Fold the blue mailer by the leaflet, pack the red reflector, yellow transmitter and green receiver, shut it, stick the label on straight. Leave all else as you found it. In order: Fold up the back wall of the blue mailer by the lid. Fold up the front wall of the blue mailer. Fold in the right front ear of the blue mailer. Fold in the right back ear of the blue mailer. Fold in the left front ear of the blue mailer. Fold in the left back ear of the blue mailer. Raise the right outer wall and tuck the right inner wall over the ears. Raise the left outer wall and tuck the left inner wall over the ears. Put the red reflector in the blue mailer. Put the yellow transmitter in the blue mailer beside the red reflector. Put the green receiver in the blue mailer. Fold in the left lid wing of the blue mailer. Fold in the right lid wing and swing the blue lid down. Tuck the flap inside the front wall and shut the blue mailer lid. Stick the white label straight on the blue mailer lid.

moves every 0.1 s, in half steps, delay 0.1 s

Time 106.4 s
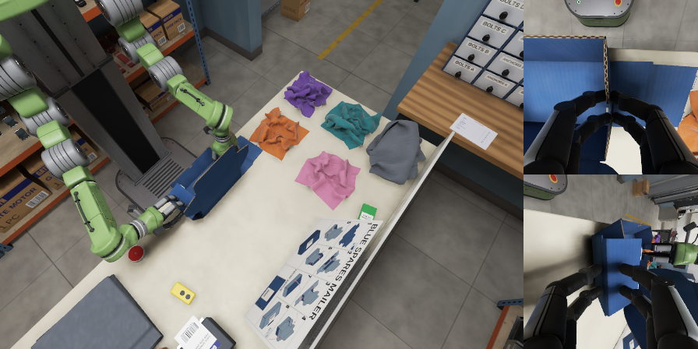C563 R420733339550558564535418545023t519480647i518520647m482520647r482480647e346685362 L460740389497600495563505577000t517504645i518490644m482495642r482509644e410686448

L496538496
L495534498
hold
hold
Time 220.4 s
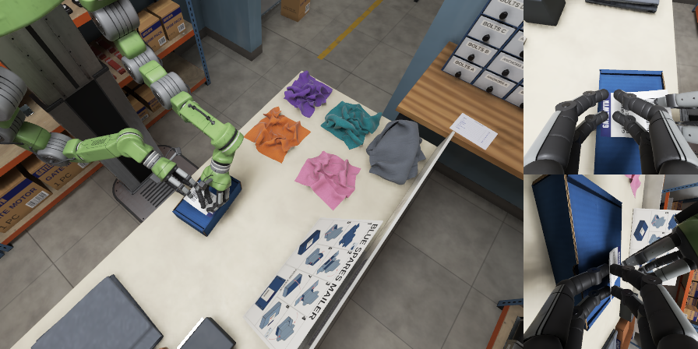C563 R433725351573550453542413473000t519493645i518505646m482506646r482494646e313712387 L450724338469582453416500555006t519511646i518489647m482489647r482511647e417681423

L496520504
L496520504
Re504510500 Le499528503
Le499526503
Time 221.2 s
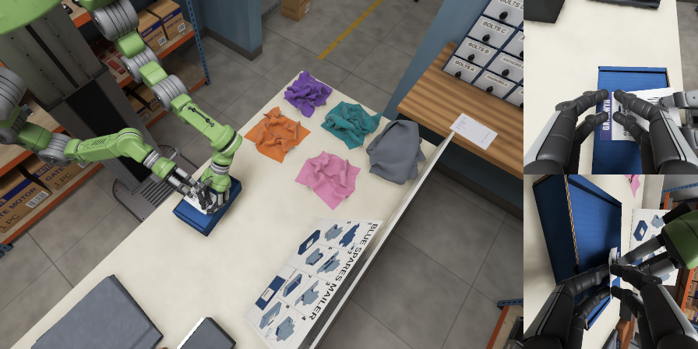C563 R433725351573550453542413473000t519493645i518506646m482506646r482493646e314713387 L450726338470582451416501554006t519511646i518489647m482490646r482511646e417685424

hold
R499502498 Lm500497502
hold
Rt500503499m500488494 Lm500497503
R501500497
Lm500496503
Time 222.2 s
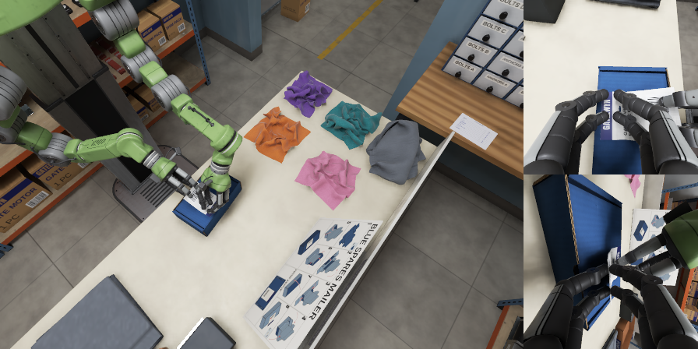C563 R433725351573550453542413473000t519491645i518506646m482507646r482492646e313713387 L450726338470582451416501555006t519511646i518489647m482490646r482511646e417685424

Rt500497500i500502500m500502500r500498500 Lm500494503
hold
Rt500499500i500502500m500502500r500498500
R500500500 Lm500494503r500501501
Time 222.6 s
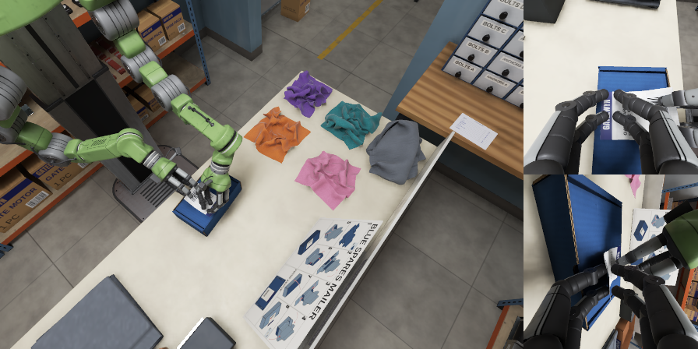C563 R433725351573550453542413473004t519488645i518508646m482508646r482490646e314713387 L450726338470582451416501555006t519511646i518489647m482490646r482511647e417685424

hold
Lm500493503
hold
hold
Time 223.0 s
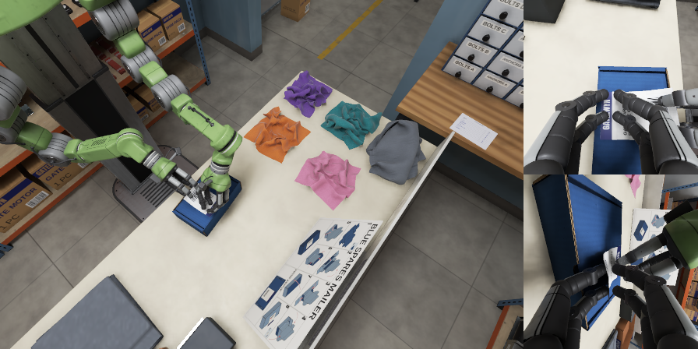C563 R433725351573550453542413473006t519488645i518510646m482510646r482489646e314713387 L450726338470582451416501555006t519511646i518489647m482490646r482511647e417685424

R502500499509500513500
R503500496519500529500t500503500i500503500m500503500 Lm500492503
R505500497522500534500t500502501
R505500497522500534500i500503501m500503501r500499501 Lr500502501
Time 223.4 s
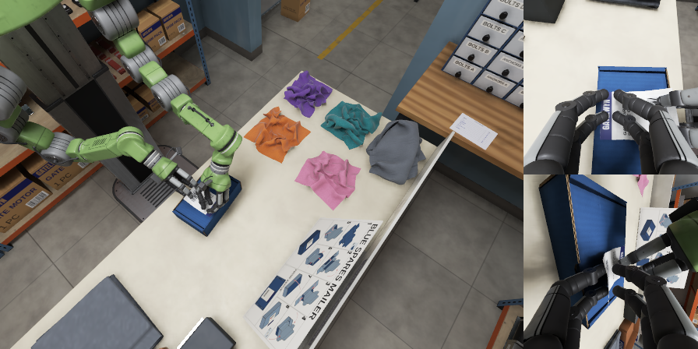C563 R433725351567560457551420468006t519488645i518510646m482510646r482489646e319711387 L449726338470582451416501554006t519511646i518489647m482490646r482510647e417685424

R504500498522500531500t500502501i500504501m500504501r500498501
R501500497520500530500i500504501m500504501
R500500500513500522500t500501499r500500499
R498502501 Lm500492504
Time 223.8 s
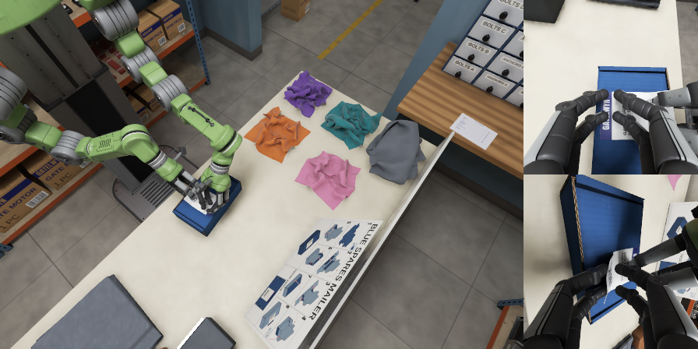C563 R434726351551580468567440457007t519491646i518514647m482515647r482488647e332706384 L450726338470582452416501554006t519511646i518489647m482490646r482511647e417685424

Lm500491504r500502501
R496500502
R496500502
R496500502
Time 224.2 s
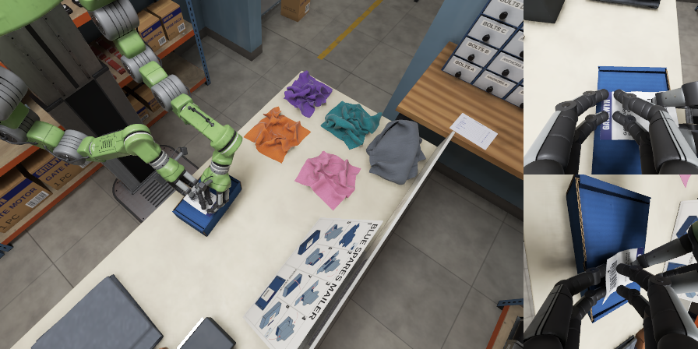C563 R433726351547583470570444456009t519491645i518516647m482516647r482489646e334705384 L450726338470582452416501555006t519511646i518489647m482490646r482511647e417685424

R495498503t500498500i500503500m500503500 Lm500490504r500502501
R495498503t500497500r500500501
R495498503501500502500t500496500 Lr500502501
Rt500496500 Lm500489504
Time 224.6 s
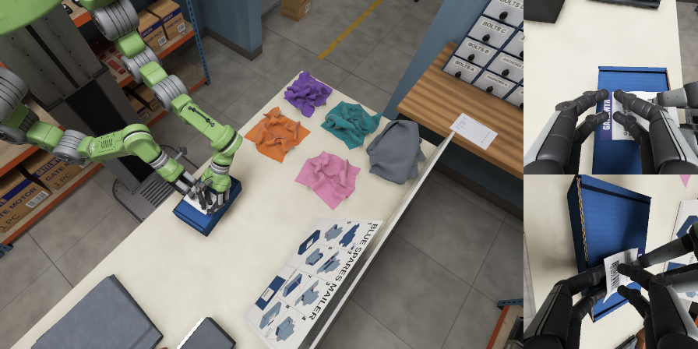C563 R433727351547583470570444455012t519490645i518518647m482518647r482489646e333705384 L450726338469582452416501555006t519511646i518489647m482490646r482511647e417685424

R496498502
Rt500501500
Rt500501501r500499500 Lm500489504
Rr500498500
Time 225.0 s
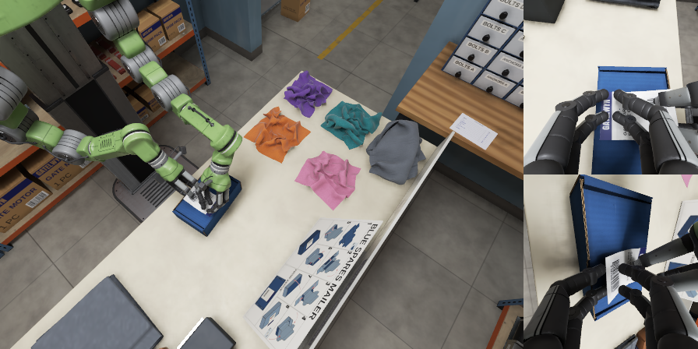C563 R432726352547583470570444455016t519487645i518519647m482519647r482489647e333704384 L449726338470582451416501555006t519511646i518489647m482490646r482511646e417685424

R498500501 Lm500488505
R496500502
R495500503
R495500503i500501500
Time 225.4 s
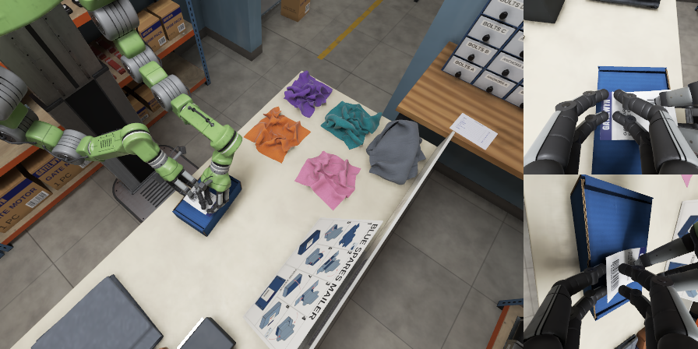C563 R432726352547583470570445455015t519488646i518519647m482519647r482487647e333704384 L450726338470582451416501555006t519511646i518489647m482490646r482511646e417685424

R496500504
R494500505 Lm500487505r500503501
R491502504
R491502504
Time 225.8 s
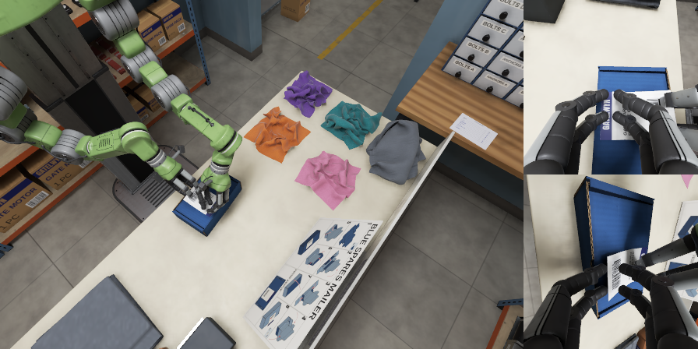C563 R431726353547583470570444455016t519488646i518520647m482519647r482487647e332705384 L450726338470582451416501555006t519511646i518489647m482490646r482511646e417685424

R495500503
Lm500486505
hold
Lr500503502
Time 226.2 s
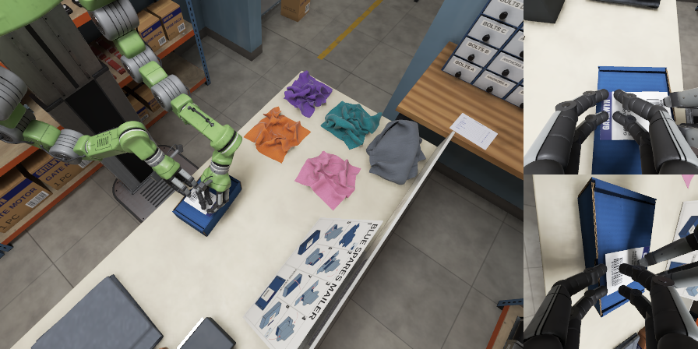C563 R429726354547583470570444455016t519488646i518520647m482519647r482487647e330705384 L450726338470582451416501555006t519511646i518489647m482490646r482511646e417685424

R496500502
R481500512 Lm500485505
R462496522
R444470517
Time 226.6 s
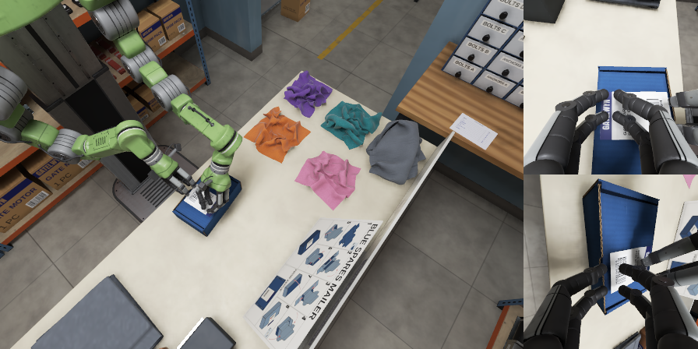C563 R426726355547583470570445455016t519488646i518520647m482519647r482487647e329705385 L450726338470582451416501555006t519511646i518489647m482490646r482511647e417685424

R432446503 L497518504501500502500r500504501
R439438468 L497504504m500485505
R458440438 L494490505
R474452435 L483478511500500500500r500501500
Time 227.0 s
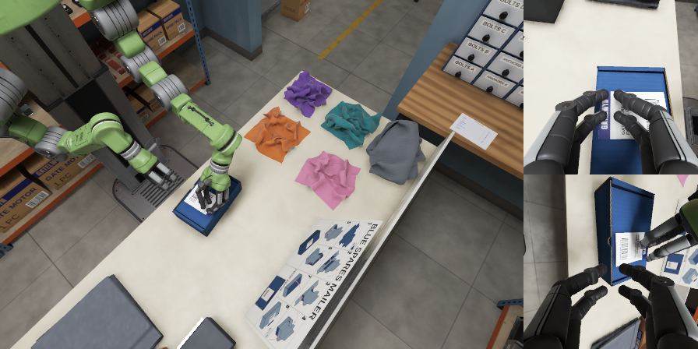C563 R413715352547583470570444455016t519488646i518520647m482519647r482487647e319703386 L449726338469582452416501555006t519511646i518489647m482484649r482513647e417685424

R484468450 L466476522496500497500m500496501r500498499
R489482474 L445488537m500509497
L435502544498502496500m500512496
R496498502 L452516533498502496500m500511496
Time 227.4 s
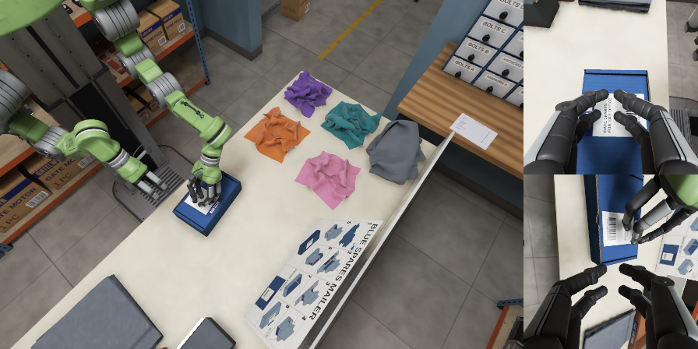C563 R411710343547583471570445455016t519488646i518520647m482519647r482487647e321700385 L441723344471582450416503554006t519511646i518489647m482480650r482512647e410687430

L475528517498500496500r500499500
L491528504m500503499
L498522501
L501514502
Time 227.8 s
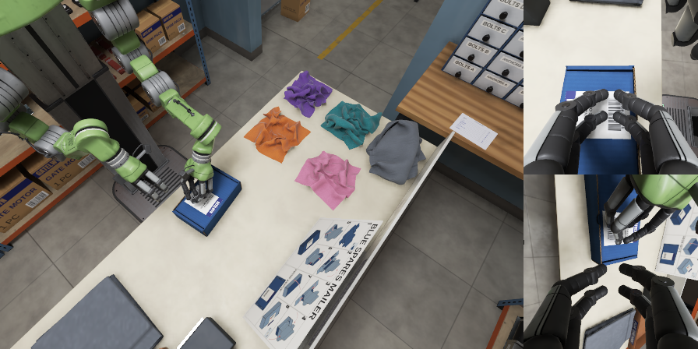C563 R411710343547583470570445455016t519488646i518520647m482519647r482487647e321700385 L436727347473582449416506554006t519511646i518489647m482488647r482512646e404692436

L499514503
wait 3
Lr500499501
R503500501 Lm500501500
hold
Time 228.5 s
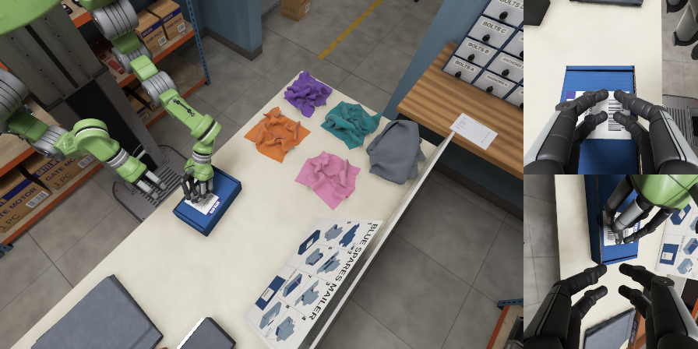C563 R410710343547583470570445455016t519488646i518520647m482519647r482487647e321700385 L436727347473582449416506554006t519511646i518489647m482488646r482511646e404692436

hold
hold
L501500502
L502484499r500499501
R500500500 L510474493501500502500r500500501
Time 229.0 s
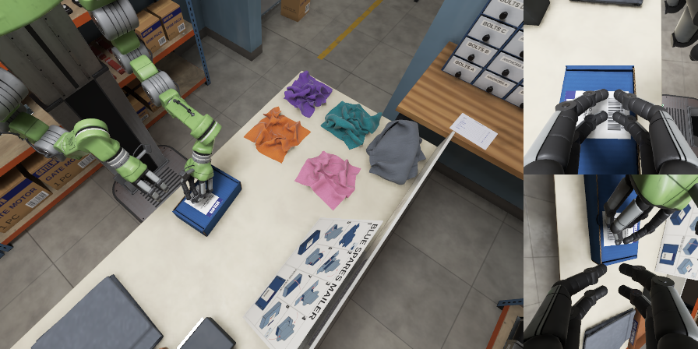C563 R411710343547583470570445455016t519488646i518520647m482519647r482487647e322700385 L436727347473582450416505554006t519511646i518489647m482489647r482510646e404691436

L519476488
L528490484501500502500r500500499
L529504483
L521516487
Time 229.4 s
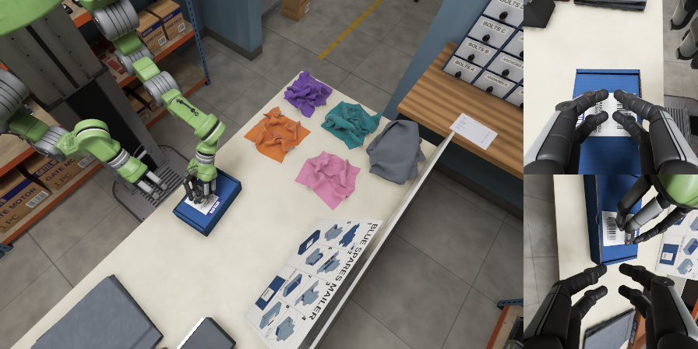C563 R411710343547583470570445455016t519488646i518520647m482519647r482487647e322700385 L440723344472582451416504554006t519511646i518489647m482489646r482510647e408688432

L508524494r500501500
L500522500
L497516504
L497516504m500499501
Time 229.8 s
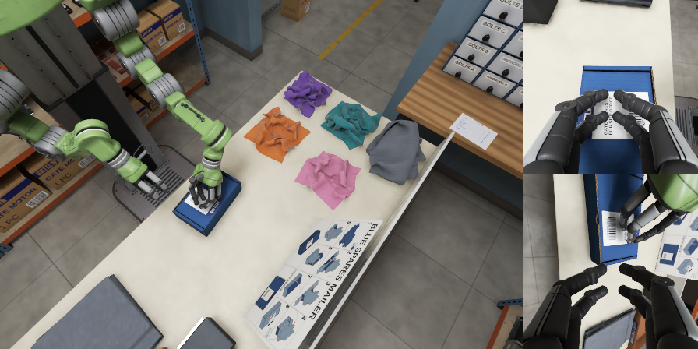C563 R411710343547583470570445455016t519488646i518520647m482519647r482487647e322700385 L443727342471582450416504554006t519511646i518489647m482490646r482511646e410688430

Lm500499501r500501501
hold
hold
R503492487t500495501i500498500m500499500r500495500 L497496504t500503500i500496500m500495501r500505501
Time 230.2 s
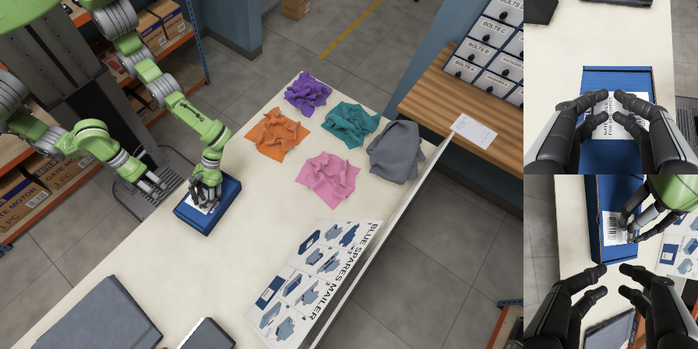C563 R411710343547583470570445455016t519488646i518520647m482519647r482487647e322700385 L443727342472582450416505554006t519511646i518489647m482490646r482511646e410688430

R506482472t500489501i500503500m500504500r500490500 L502474508t500509500i500491500m500487501r500511501
R510476462t500484500i500509500m500510499r500485500 L524454526502502499500t500514500i500486499m500482500r500517500
R510470457t500484500i500514500m500514500r500483500 L548450552505500497500t500516500i500483500m500483500r500517500
R509468455m500511500r500488500 L565458570510500497500m500490500r500511500
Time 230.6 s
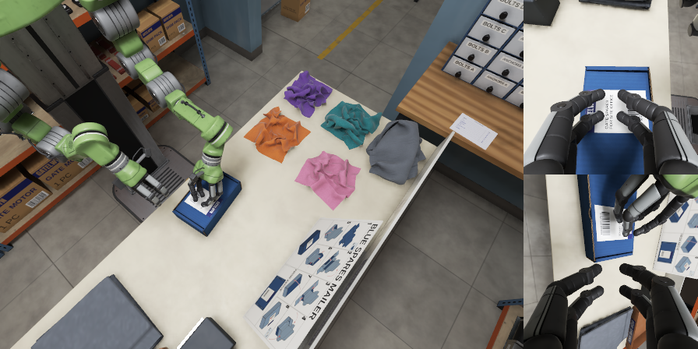C563 R412707338547583470570445455028t519478647i518522647m482522647r482479647e326698383 L445722344472583451416504555021t519519646i518482647m482480647r482520647e411686430

R511468454 L574466579512500496500e538476512
R510470453 L580470583511500495500i500497500e542478512
R510472453e536488469 L580472583513500494500e542472512
R509474460e530490471 L580472583513500495500
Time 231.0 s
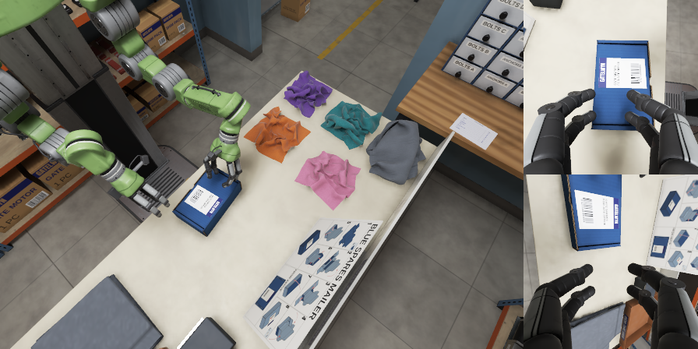C563 R415700327547583470570445455050t519467647i518533647m482532647r482467647e333694378 L461714361474587457416502555044t519530646i518470647m482470647r482530647e418680434

R506480468 L576474580513500495500
R503486483 L559476564509500496500
R498496496 L539484546507500496500
L519490524
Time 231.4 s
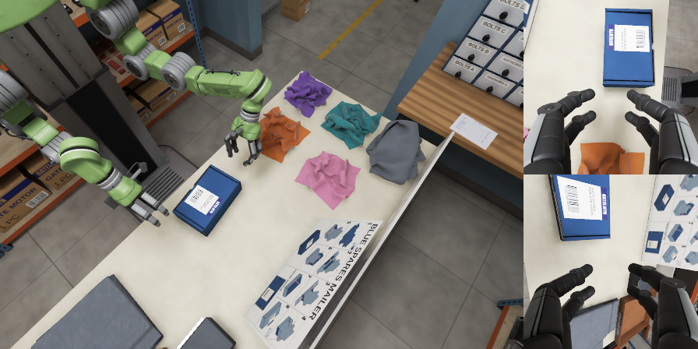C563 R417696320546583470570445455050t519467647i518533647m482533647r482467647e338692373 L477709378477590464416500555045t519530646i518469647m482470647r482530647e427672437

hold
hold
L497498499
hold
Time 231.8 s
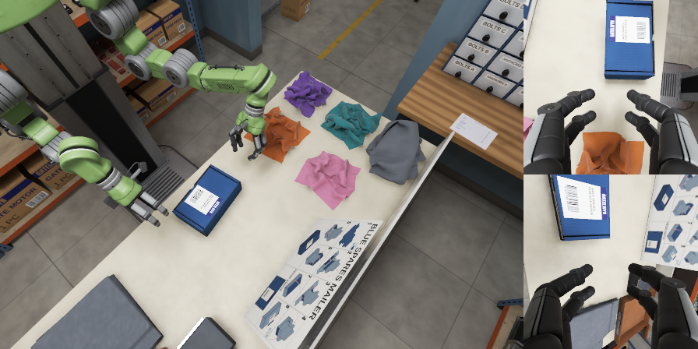C563 R417696320547583470570445455050t519467647i518533647m482533647r482467647e338692373 L480708381478591466416500555045t519530646i518469647m482470647r482530647e428671437

hold
R496498502
R495498503 L497498499
hold
hold
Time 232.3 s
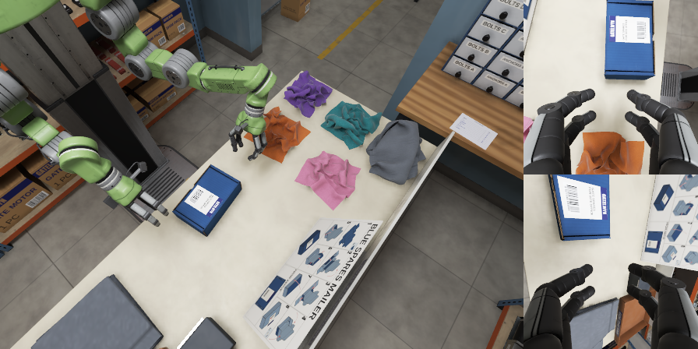C563 R416696320547583470570445455050t519467647i518533647m482533647r482467647e337692373 L480708381478591466416500555045t519530646i518469647m482470647r482530647e428670437

hold
hold
hold
hold
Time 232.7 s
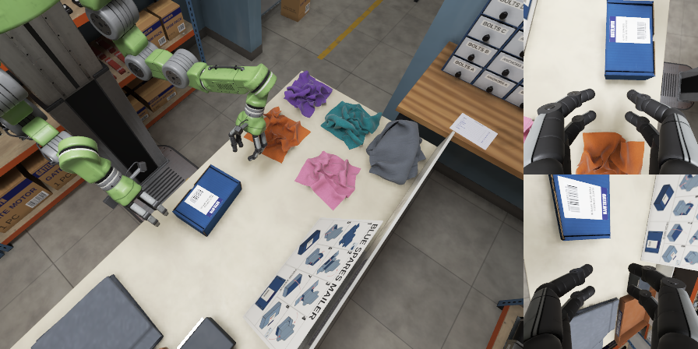C563 R416696320547583470570445455050t519467647i518533647m482533647r482467647e337692373 L480708380478591466416500555045t519530646i518469647m482470647r482530647e428670437

hold
hold
hold
hold
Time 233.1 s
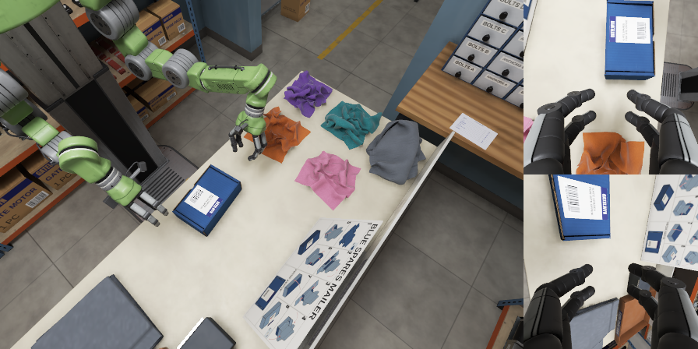C563 R416696320547583470570445455050t519467647i518533647m482533647r482467647e337692373 L480708380478591466416500555045t519530646i518469647m482470647r482530647e428670437

done
